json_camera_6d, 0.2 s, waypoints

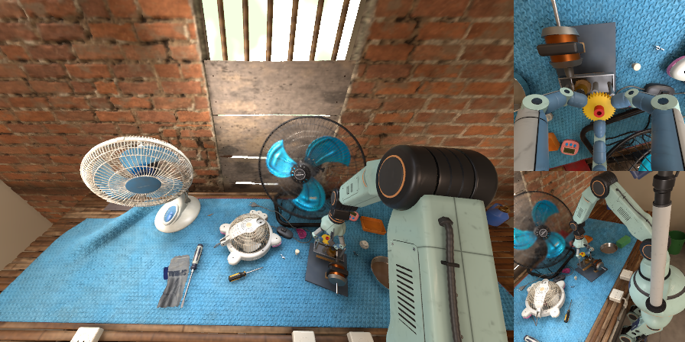R 305 301 749, 0 80 60, -57 -50 66, 37, tips 0 -27 133, 23 13 132, -22 13 132. Base. Camera 1569, 0 -80 -60
{"arm": {"position": [0.305, 0.301, 0.749], "rotation": [-0.822, 0.342, -0.455, -0.570, -0.496, 0.655], "gripper": 0.037, "thumb": [0.000, -0.027, 0.133], "index": [0.023, 0.013, 0.132], "middle": [-0.022, 0.013, 0.132]}, "base": [0.000, 0.000, 0.000]}

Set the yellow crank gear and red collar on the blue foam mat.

{"arm": {"position": [0.266, 0.312, 0.735], "rotation": [-0.822, 0.341, -0.457, -0.570, -0.495, 0.656], "gripper": 0.022, "thumb": [0.000, -0.020, 0.129], "index": [0.014, 0.008, 0.128], "middle": [-0.013, 0.008, 0.127]}, "base": [0.000, 0.000, 0.000]}
